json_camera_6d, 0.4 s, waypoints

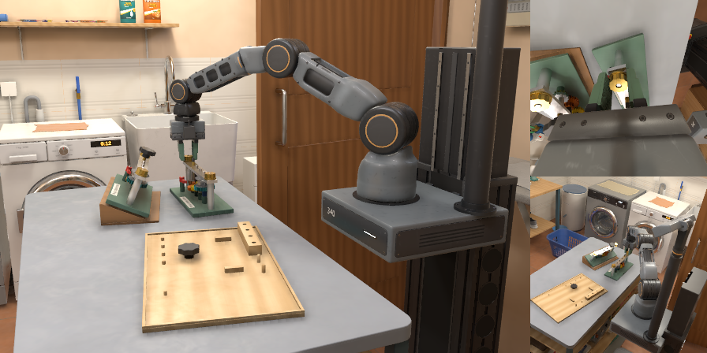R -226 -63 1600, 0 97 24, 96 -6 27, 26. Base. Camera 439, 0 -97 -24
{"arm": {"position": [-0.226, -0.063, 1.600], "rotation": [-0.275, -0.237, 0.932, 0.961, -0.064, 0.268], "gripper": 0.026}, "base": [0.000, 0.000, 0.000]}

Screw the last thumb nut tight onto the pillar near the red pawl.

{"arm": {"position": [-0.225, -0.063, 1.598], "rotation": [0.568, -0.196, 0.799, 0.823, 0.143, -0.550], "gripper": 0.000}, "base": [0.000, 0.000, 0.001]}
